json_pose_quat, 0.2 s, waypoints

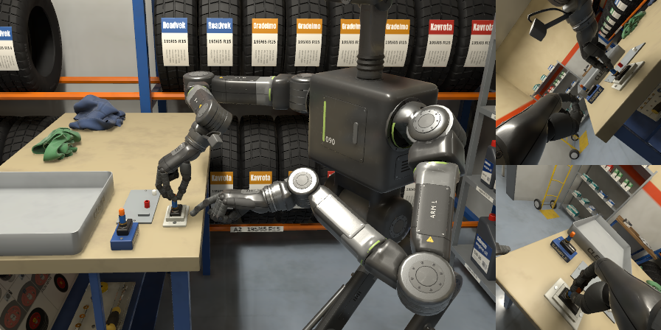R 454 -191 71, 1 -1 -100, 97 -26 1, 1, tips 15 39 124, 23 50 124, 6 60 126, -11 43 56, -22 42 51. L 439 1 62, 55 -17 -82, -62 58 -53, 0, tips 32 -78 95, 29 -110 122, 5 -40 64, -10 -38 59, -22 -37 55. Base. Camera 858 811 580, -49 -79 -37, -85 52 1
{"right": {"position": [0.454, -0.191, 0.071], "rotation": [0.005, 0.794, 0.608, 0.002], "gripper": 0.001, "thumb": [0.015, 0.039, 0.124], "index": [0.023, 0.050, 0.124], "middle": [0.006, 0.060, 0.126], "ring": [-0.011, 0.043, 0.056], "little": [-0.022, 0.042, 0.051]}, "left": {"position": [0.439, 0.001, 0.062], "rotation": [0.222, -0.411, 0.860, -0.203], "gripper": 0.000, "thumb": [0.032, -0.078, 0.095], "index": [0.029, -0.110, 0.122], "middle": [0.005, -0.040, 0.064], "ring": [-0.010, -0.038, 0.059], "little": [-0.022, -0.037, 0.055]}, "base": [0.000, 0.000, 0.000]}

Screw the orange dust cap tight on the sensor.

{"right": {"position": [0.454, -0.193, 0.070], "rotation": [0.002, 0.864, 0.503, -0.001], "gripper": 0.000, "thumb": [0.018, 0.046, 0.122], "index": [0.023, 0.052, 0.125], "middle": [0.005, 0.050, 0.121], "ring": [-0.010, 0.042, 0.056]}, "left": {"position": [0.439, 0.000, 0.062], "thumb": [0.032, -0.078, 0.094], "ring": [-0.010, -0.038, 0.058]}}
